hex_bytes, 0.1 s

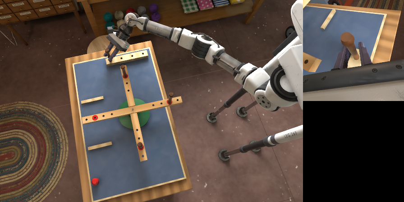R -227 981 578, -59 57 -57, -69 0 72, 26. Base. Camera 1062, 0 95 32, 100 0 0

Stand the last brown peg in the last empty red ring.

800800800800800800FFF800800800
